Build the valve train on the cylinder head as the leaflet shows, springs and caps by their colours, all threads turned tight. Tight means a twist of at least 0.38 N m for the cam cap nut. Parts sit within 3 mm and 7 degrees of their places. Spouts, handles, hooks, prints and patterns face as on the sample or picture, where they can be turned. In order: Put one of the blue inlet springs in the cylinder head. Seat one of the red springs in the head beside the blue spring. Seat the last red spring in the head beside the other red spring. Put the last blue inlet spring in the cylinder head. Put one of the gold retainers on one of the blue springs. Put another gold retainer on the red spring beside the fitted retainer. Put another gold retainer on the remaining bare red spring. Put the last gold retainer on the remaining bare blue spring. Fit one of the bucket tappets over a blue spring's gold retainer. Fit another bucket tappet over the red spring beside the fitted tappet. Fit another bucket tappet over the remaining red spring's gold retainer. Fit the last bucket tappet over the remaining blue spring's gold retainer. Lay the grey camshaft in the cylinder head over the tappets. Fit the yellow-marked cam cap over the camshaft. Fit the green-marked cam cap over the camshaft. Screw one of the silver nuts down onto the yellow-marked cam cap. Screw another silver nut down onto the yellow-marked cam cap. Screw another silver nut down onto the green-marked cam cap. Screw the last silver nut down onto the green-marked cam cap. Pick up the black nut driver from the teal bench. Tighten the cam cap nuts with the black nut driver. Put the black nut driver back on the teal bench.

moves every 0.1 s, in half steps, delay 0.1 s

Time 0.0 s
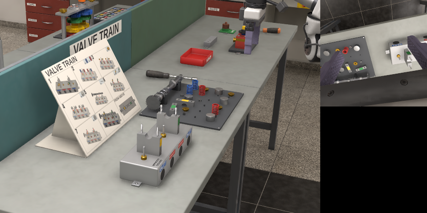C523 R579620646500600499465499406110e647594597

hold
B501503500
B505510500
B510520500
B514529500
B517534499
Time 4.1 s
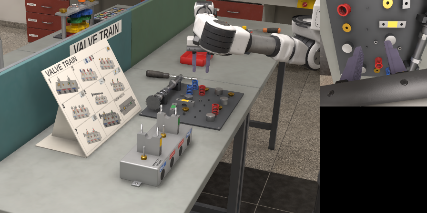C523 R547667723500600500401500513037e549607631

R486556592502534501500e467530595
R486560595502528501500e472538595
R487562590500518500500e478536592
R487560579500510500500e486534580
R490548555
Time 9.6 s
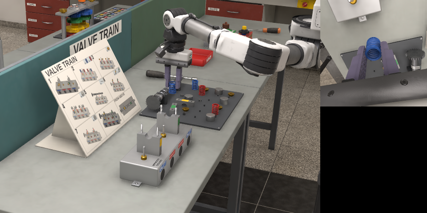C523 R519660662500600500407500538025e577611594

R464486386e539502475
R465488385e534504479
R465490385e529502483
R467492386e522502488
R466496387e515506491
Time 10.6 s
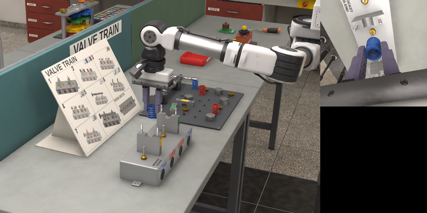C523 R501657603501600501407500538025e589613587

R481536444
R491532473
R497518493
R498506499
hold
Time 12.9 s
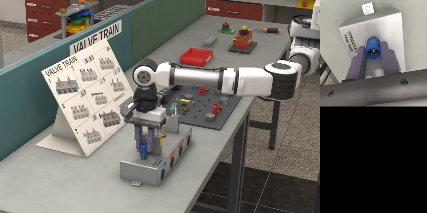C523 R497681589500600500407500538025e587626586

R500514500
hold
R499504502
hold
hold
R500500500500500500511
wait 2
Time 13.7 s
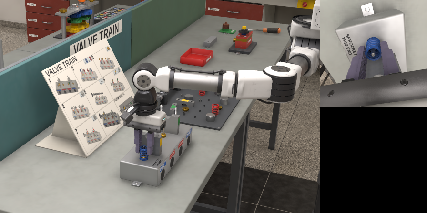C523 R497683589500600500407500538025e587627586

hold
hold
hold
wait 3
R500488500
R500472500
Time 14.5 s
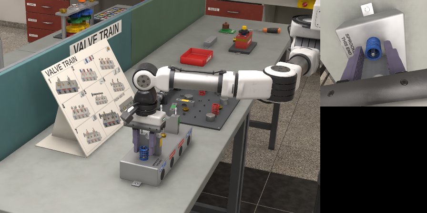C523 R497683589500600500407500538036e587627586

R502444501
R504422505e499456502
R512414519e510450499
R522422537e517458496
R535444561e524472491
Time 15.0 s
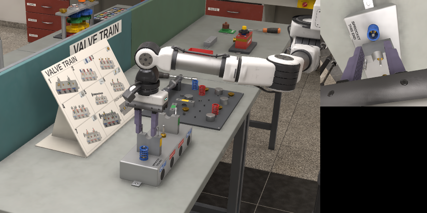C523 R499666592500600500407500538036e588619586

R546466582e531482488
R555486593e532492487
R558500600e525496490
R558510600e520502491
R557516598503500499500e513504494
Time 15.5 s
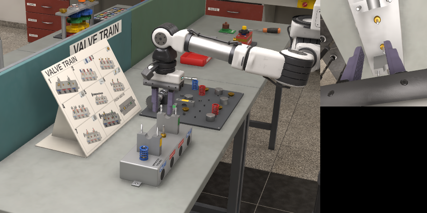C523 R513661617500600499407500538036e596615583

R557520598e508510495
R557522598e501508498
R557522598e491506504
R557524598e484504507
R557526598e479506508
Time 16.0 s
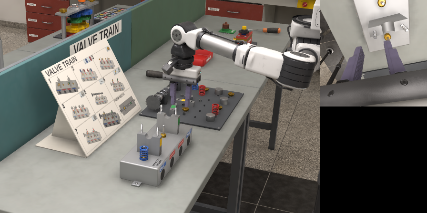C523 R526666639500600499407500538036e596616583

R556526596e471506513
R557526594e463506517
R556528596e457506520
R556528596e448502527
R556528596501500498500e442502533
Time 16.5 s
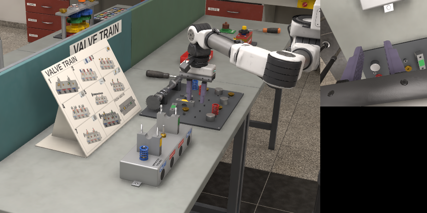C523 R540673664499600499407500538036e588617586

R557528594e435502540
R557530594e430506549
R555530593e424504562
R554532592501500498500e423510568
R551528585e427512573
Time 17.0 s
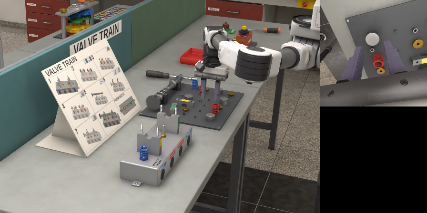C523 R556682691500600499407500538036e567618602

R545528575e436514569
R533524553e456510553
R519520530
R507510511
hold
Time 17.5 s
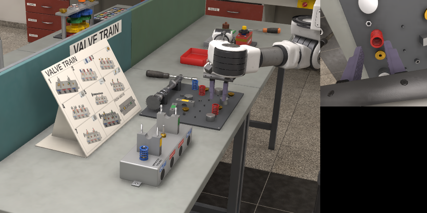C523 R563687703500600500407500538036e556620614

R500500500
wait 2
R496508500
R493518500
R490532501
R492538502
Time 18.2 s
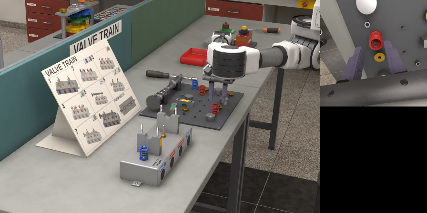C523 R562691703500600500407500538036e556622614

R496534500
R498524499
hold
R500504500
hold
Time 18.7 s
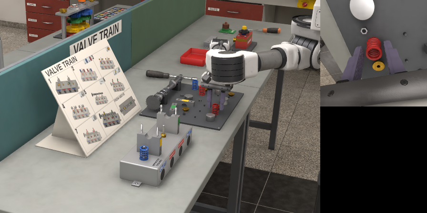C523 R561696703500600500407500538036e556625614

R500500500500500500465
hold
hold
hold
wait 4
R500488500
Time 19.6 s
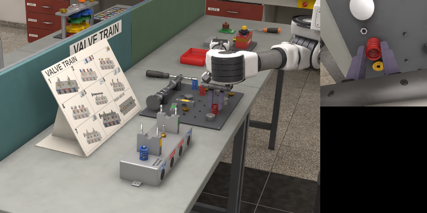C523 R561696703500600500407500538025e556625614

R498474496
R486458477
R473448455
R460442435e556464440
R453442424e566464435
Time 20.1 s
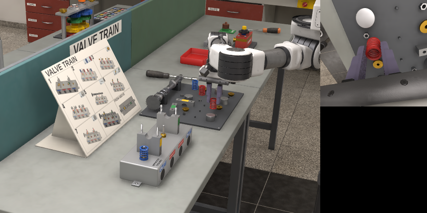C523 R556685695500600500407500538025e563620606

R448446416e573474432
R448448414e572480441
R446450413
R446454413499500502500
R445456410
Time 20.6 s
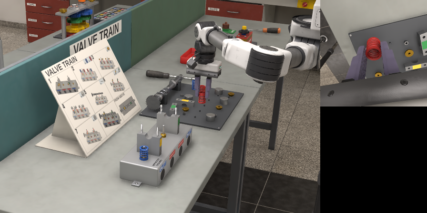C523 R545673675500600500407500538025e578615593

R445458410e550490472
R443460409e544486478
R443462409e537488483
R443466406e529494487
R443468406e522494490
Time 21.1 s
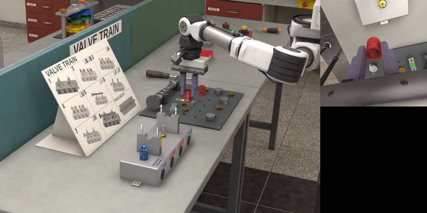C523 R530662652500600501407500538025e590613586

R443474406e516496493
R444478404e509498496
R442484403e503500499
R440492402e497504501
R441508405e488506504
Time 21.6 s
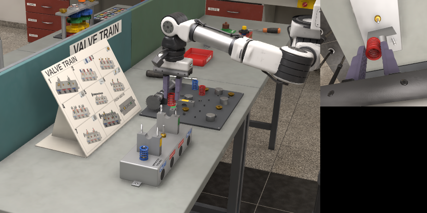C523 R516656627501600501407500538025e594613584

R446526413e486516503
R456546431e486522503
R470558453
R484554476
R494538491
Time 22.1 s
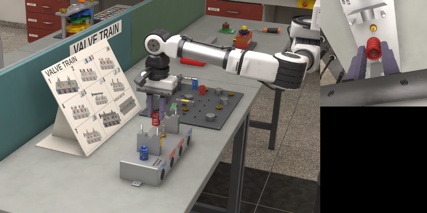C523 R505666608501600501407500538025e591619585

R498520499499500502500
hold
hold
hold
R500510500
R502522501
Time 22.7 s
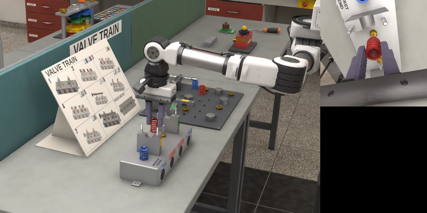C523 R505669608500600500407500538025e591620584

R502534501
R500538500
R500540500e504514498
R499538502
R502530501
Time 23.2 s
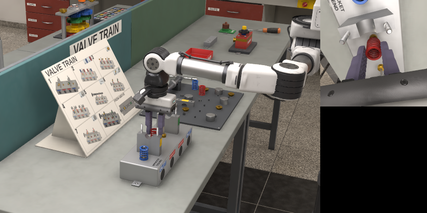C523 R505679608500600500407500538025e592625584

R500522500
R500518500
R500516500
hold
hold
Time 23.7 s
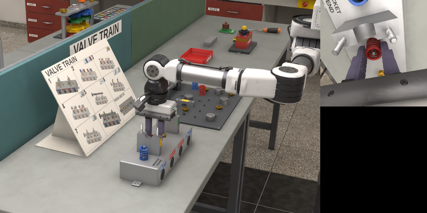C523 R505682608500600500407500538025e592627584

R501494503
R501476503
R500454500
R501442498e499466502
R498446499
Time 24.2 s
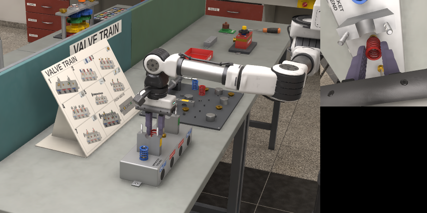C523 R505676608500600500407500538025e592625584

R500458500
R500476500
R500490500
hold
hold
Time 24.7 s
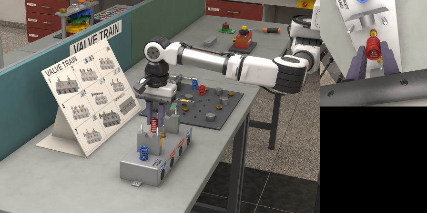C523 R505669608500600500407500538025e591620584

R499510497
R499522497
R499532497
R498536499
R500538500
R500536500e501512498
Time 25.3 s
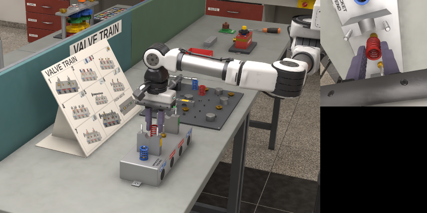C523 R504676607500600500407500538025e591624584

R500530500
R500522500
R502518501
R500514500
R500508500
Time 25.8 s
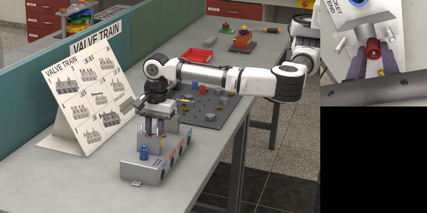C523 R504682607500600500407500538025e592626584

hold
hold
R500500500
hold
hold
hold
R500500500500500500510
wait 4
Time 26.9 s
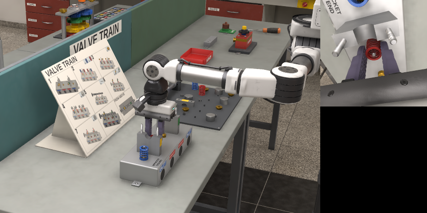C523 R504682607500600500407500538025e592627584

hold
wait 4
R498498499
R498496499
hold
hold
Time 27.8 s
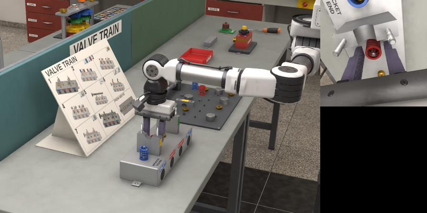C523 R504682607500600500407500538035e591627584

hold
R500490500
R502474501
R505450510
R509430527
R519428554e498458503
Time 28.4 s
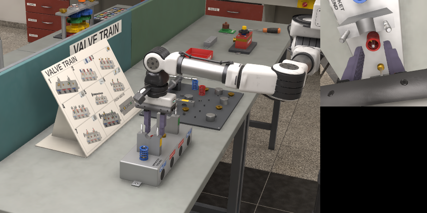C523 R505675609500600500407500538035e591624584

R527438578500500500503e498460503
R535456596e494472506
R538470603e489482507
R537486607e482490510
R537492607e475490513
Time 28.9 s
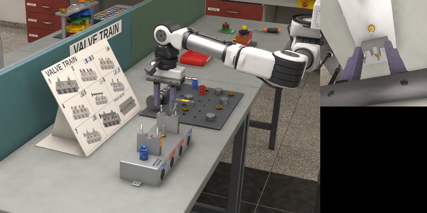C523 R513662631499600499407500538038e590616585

R537500607501500498500e468494518
R537504607e463494522
R537510607e459496524
R538514606e457496528
R538516606e450498535
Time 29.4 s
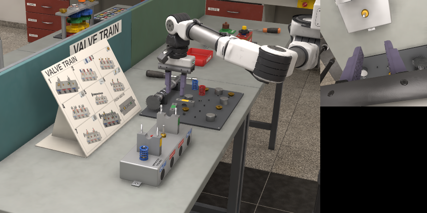C523 R523664662500600499407500538038e580614592

R538516606e445500539
R538518606501500498500e443498547
R538520606e440500552
R536522605e439500561
R538524603e438504565
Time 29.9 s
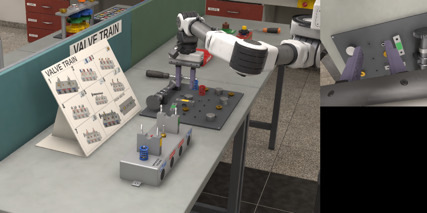C523 R532668686500600500407500538038e568613602

R538526603e439506573
R538526603e442504579
R538528603e443506585
R536528605e447512594
R536530602e452512597
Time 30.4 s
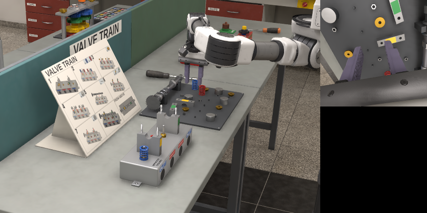C523 R541675713500600500407500538038e552614622

R536530602e458512599
R536532602e465514603
R537532600e471516604
R534530594e479516600
R530526582e486516588
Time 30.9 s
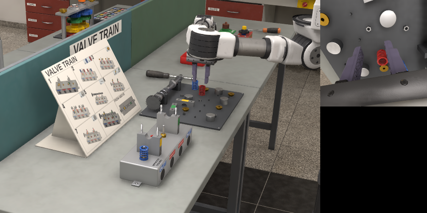C523 R550683740500600500407500538038e542618648

R522520560500500500500e492516566
R512514538e496508540
R504506517
hold
hold
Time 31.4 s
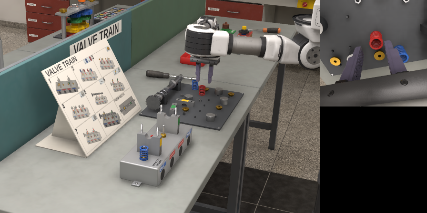C523 R554687752500600500407500537038e540620663

hold
R500500500
hold
R500502500
R500504500
R500504500
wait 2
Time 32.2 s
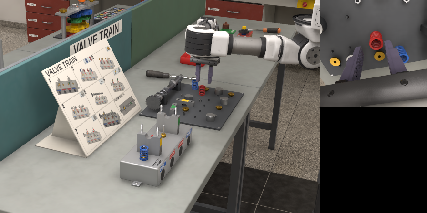C523 R554688752500600500407500538038e540621663

R499510502
R496520502
R495532504
R495538504
R499534502
R500522500
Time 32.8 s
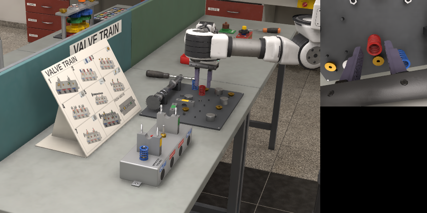C523 R553694752500600500407500537038e540625664

hold
R500504500
hold
R500500500500500500463
hold
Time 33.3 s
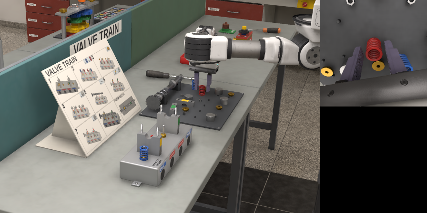C523 R553696752500600500407500538038e540626664

hold
R500500500
hold
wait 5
R498488499
R497476493e501480491
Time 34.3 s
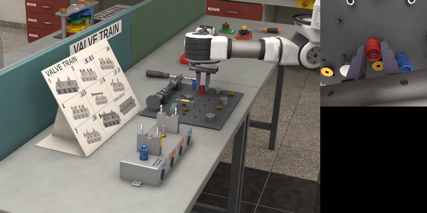C523 R553696752499600500407500538025e540626664

R490462470
R482454445
R472446419
R469448406e518470398
R466450399e527468392
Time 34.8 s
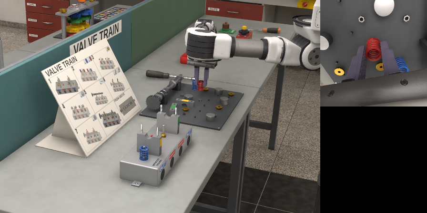C523 R550687742499600500407499538025e541620653

R464452398e533472393
R465454396e541478396
R464454395e546482402
R464458395500500500500e553484403
R465460394e558486409
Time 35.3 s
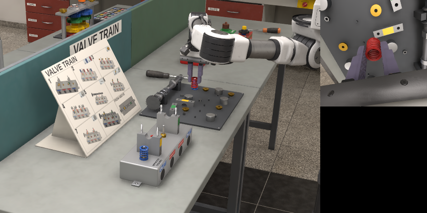C523 R540673712500600500407500538025e553613620

R465462394e560490415
R463462393e562492423
R463464393e563492433
R463468393e562496437
R463472393e561500443
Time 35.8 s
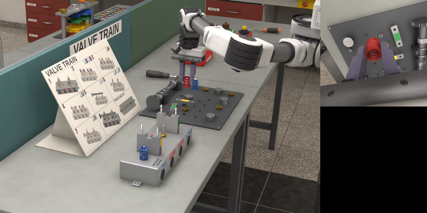C523 R532664687500600500407500538025e566611604

R461474391e559502450
R462476390e558500456
R462480387e555502461
R462486387499500502500e548506468
R462494387e543510472
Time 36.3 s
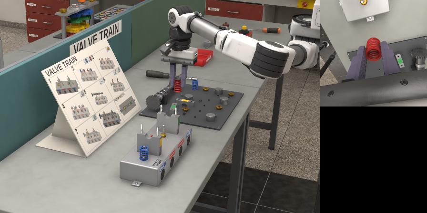C523 R522657655500600500407500538025e584612589

R462506390e538512476
R465520394e530516481
R470540411e521526485
R477556434e514532490
R487554464e510528492
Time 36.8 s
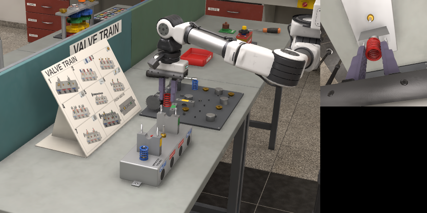C523 R514660631500600501407500538025e590616585

R495540485
R498520499
hold
hold
hold
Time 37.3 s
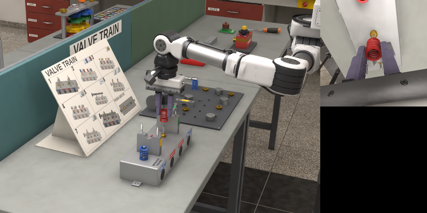C523 R512669626500600500407500538025e591621584

R500510500
R500520500
R500532500
R500536500
R500540500
R500538500e501514498
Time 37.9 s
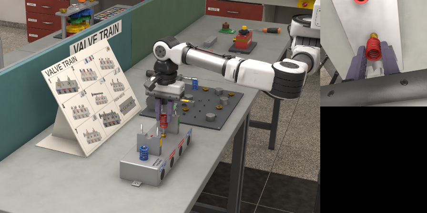C523 R512675626500600500407500538025e591624584

R500530500
R502522501
R499516502
R500514500
hold
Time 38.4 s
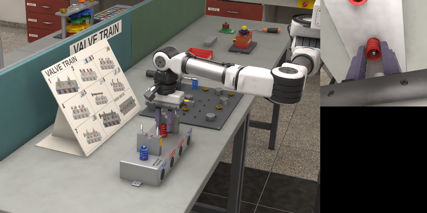C523 R512682626500600500407500538025e591627584

hold
R500502500
hold
R500502500500500500510
hold
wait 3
